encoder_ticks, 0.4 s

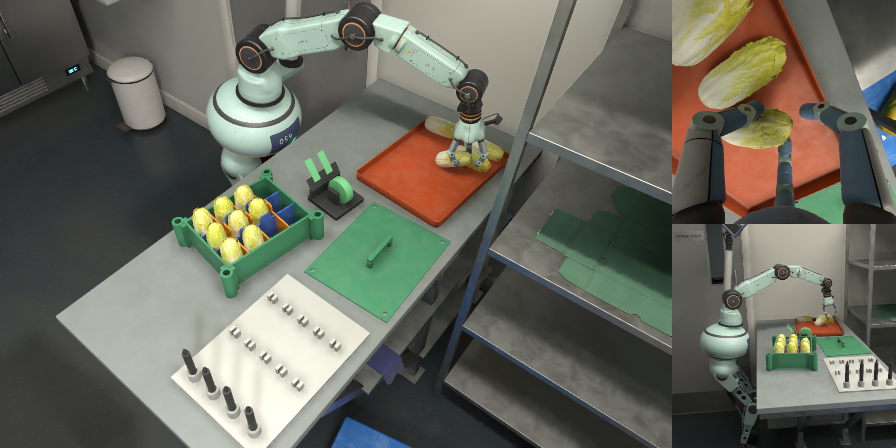R joints -14 52 53 0 59 78, 666 171 85, 13 6 -99, 43 -90 0, 49, tips 0 -34 147, 25 15 146, -29 18 147. Torso joints 281. Base. Camera 1125 -1050 1152, -42 53 -74, 78 63 1
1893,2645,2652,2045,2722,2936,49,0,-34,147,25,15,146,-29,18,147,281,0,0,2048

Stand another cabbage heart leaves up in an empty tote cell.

1865,2590,2708,2015,2794,2974,34,0,-29,146,24,14,146,-24,12,146,281,0,0,2048
